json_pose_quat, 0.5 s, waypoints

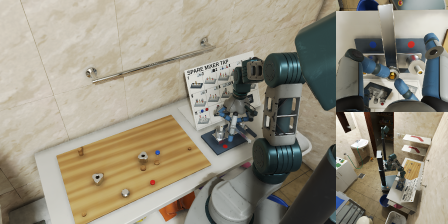R 180 -429 95, 0 0 -100, 98 22 0, 19, tips 0 -19 128, 102 0 154, 0 20 127, -102 0 154. Base. Camera 55 463 916, 34 -66 -67, -88 -47 2
{"arm": {"position": [0.180, -0.429, 0.095], "rotation": [0.001, -0.625, -0.780, 0.000], "gripper": 0.019, "thumb": [0.000, -0.019, 0.128], "index": [0.102, 0.000, 0.154], "middle": [0.000, 0.020, 0.127], "ring": [-0.102, 0.000, 0.154]}, "base": [0.000, 0.000, 0.000]}

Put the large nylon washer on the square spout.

{"arm": {"position": [0.180, -0.429, 0.090], "rotation": [0.000, -0.622, -0.783, 0.000], "gripper": 0.022, "thumb": [0.000, -0.021, 0.128], "middle": [0.000, 0.022, 0.127]}, "base": [0.001, 0.000, 0.000]}
